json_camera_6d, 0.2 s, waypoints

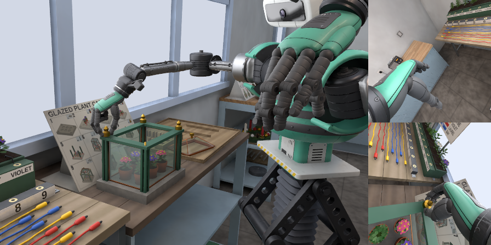R -263 32 1135, -4 96 27, -90 8 -43, 17, tips 14 31 124, 23 63 125, 6 61 125, -10 40 59, -21 40 54. L 146 -13 450, -4 97 26, 82 -12 57, 96, tips 15 12 123, 21 -106 124, 4 -106 125, -13 -107 122, -28 -104 102. Base. Camera 550, 5 -96 -26
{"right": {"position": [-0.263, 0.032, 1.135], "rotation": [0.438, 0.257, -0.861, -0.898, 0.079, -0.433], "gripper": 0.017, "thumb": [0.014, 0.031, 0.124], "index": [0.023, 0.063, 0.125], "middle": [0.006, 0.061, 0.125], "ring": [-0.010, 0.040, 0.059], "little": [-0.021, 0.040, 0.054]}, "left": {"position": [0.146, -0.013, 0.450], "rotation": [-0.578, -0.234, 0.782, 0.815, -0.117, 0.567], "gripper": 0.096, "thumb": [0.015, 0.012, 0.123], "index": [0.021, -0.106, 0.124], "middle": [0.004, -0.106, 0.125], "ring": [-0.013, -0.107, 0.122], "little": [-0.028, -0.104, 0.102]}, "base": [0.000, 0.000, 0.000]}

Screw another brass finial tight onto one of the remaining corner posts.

{"right": {"position": [-0.263, 0.031, 1.134], "rotation": [-0.019, 0.271, -0.962, -0.999, -0.047, 0.006], "gripper": 0.002, "thumb": [0.017, 0.049, 0.118], "index": [0.022, 0.054, 0.122], "middle": [0.005, 0.053, 0.121], "ring": [-0.010, 0.041, 0.058], "little": [-0.021, 0.040, 0.053]}, "left": {"position": [0.146, -0.013, 0.450], "rotation": [-0.578, -0.234, 0.782, 0.815, -0.116, 0.567], "gripper": 0.096, "thumb": [0.015, 0.012, 0.123], "index": [0.021, -0.106, 0.124], "middle": [0.004, -0.106, 0.125], "ring": [-0.013, -0.107, 0.122], "little": [-0.028, -0.104, 0.102]}, "base": [0.000, 0.000, 0.000]}
